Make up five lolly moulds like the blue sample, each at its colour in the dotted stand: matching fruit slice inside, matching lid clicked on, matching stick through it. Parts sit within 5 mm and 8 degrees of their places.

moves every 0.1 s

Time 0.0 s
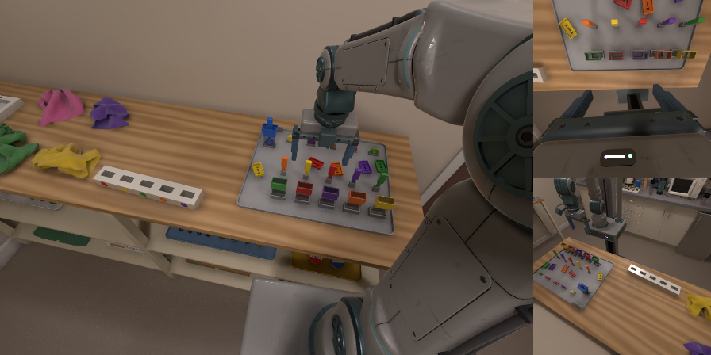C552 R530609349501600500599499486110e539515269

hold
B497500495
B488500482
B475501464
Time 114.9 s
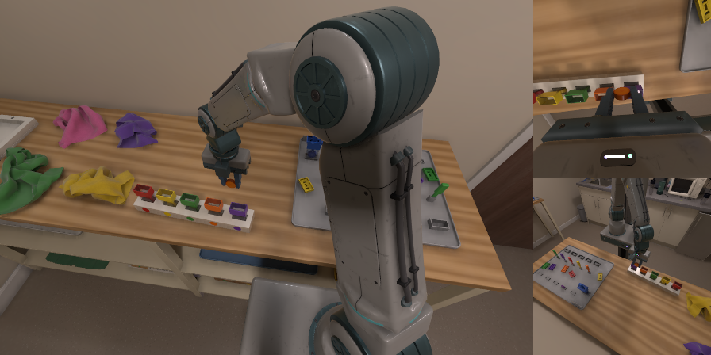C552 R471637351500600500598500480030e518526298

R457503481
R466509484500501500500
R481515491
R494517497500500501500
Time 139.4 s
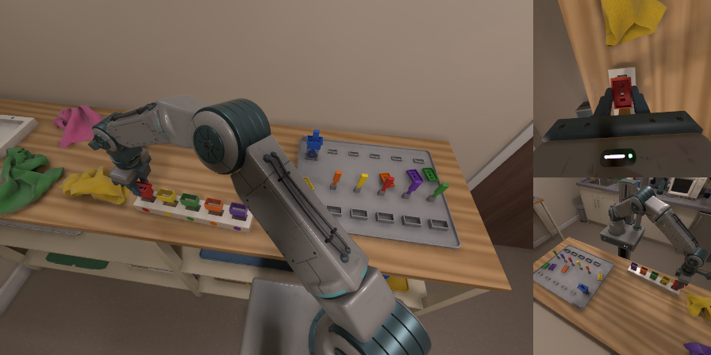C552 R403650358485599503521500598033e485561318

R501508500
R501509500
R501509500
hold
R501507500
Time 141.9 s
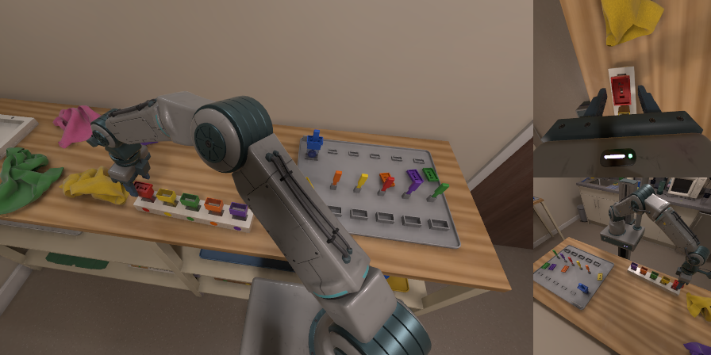C552 R405646358485599503522500598056e486560318

R534484504500503500500
R546490507499507501500
R550496507499510501500
R552500507499512501500
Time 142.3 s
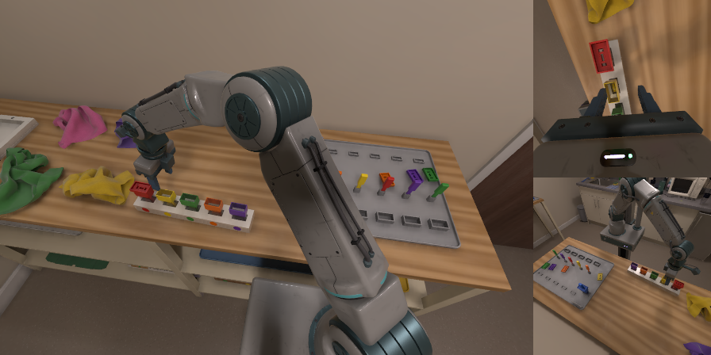C552 R424643360484599504533501595056e498548317

R552501506498513502500
R552502506498513502500
R552503507499513502500
R552503507499513502500
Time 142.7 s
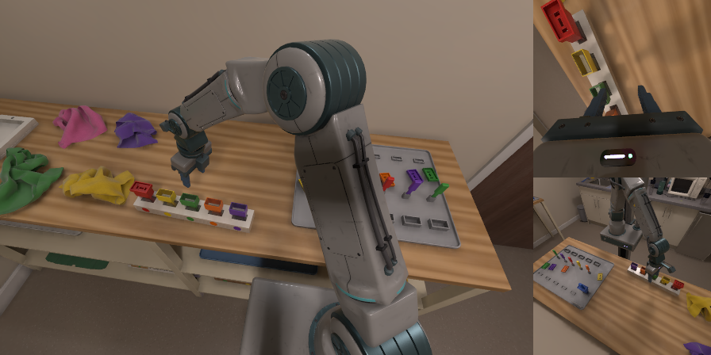C552 R447644363482598506550504586056e512538315

R552502507499513502500
R552503507499513501500
R551503507499513501500
R552503507499513502500
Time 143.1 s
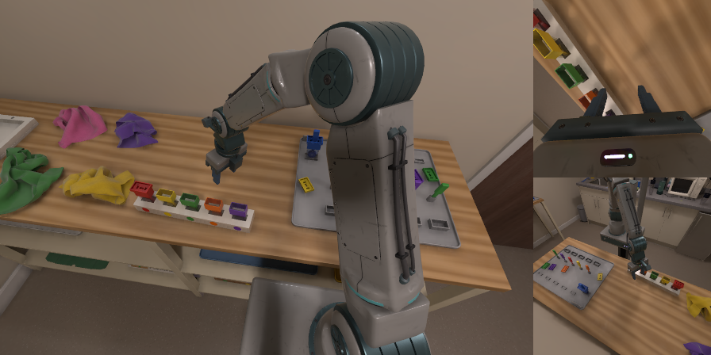C552 R469645366480598508566507575056e524533312

R553503507500512502500
R552503507500512502500
R551503507500513502500
R552503508500513502500
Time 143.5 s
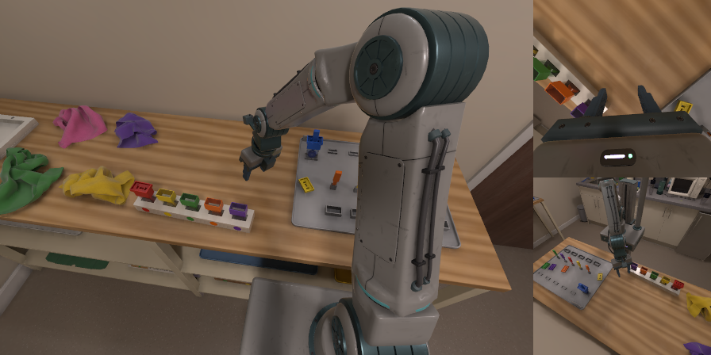C552 R492647369479597512579510561056e535529309

R553504507500513502500
R552504507500513502500
R551504507500513502500
R552506507500512501500
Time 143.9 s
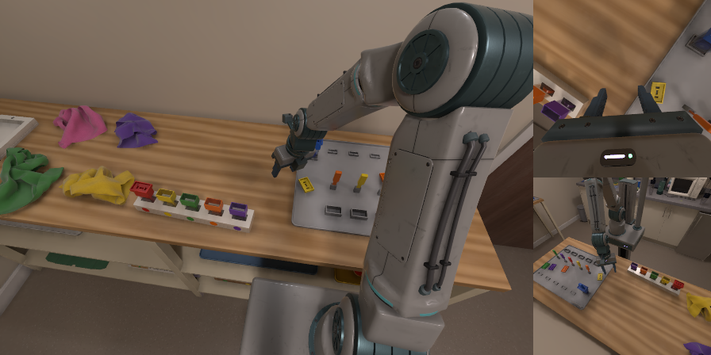C552 R514649372478596516589513544056e546528307

R551508507500511501500
R544513506500507501500
R535518504500504501500
R520521502
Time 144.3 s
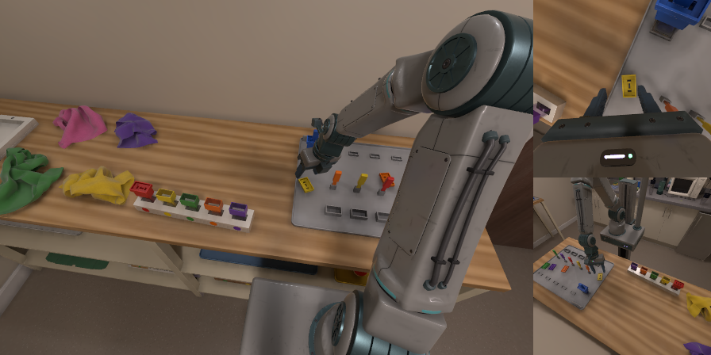C552 R532655375478596518592514536056e556531309

R507520500
R500515500
R499508500
R500503500
